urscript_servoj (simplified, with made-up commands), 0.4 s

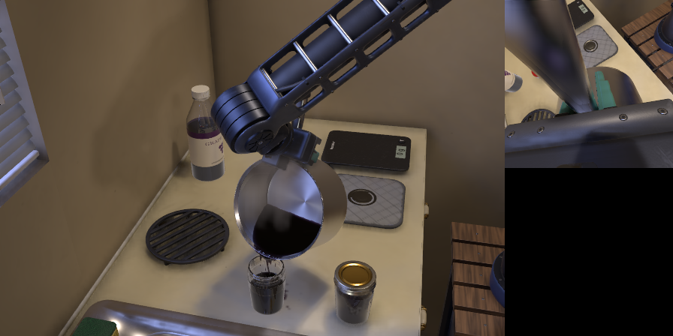R joints -26 12 0 114 -32 94 -35, 610 16 261, -26 -71 -66, -94 35 0, 21. Camera 454 865 789, 24 -80 -54, -96 -26 -4
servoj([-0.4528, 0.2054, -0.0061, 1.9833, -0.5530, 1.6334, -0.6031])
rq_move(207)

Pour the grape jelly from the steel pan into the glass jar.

servoj([-0.4105, 0.1434, -0.0178, 2.0392, -0.4951, 1.4896, -0.6425])
rq_move(255)
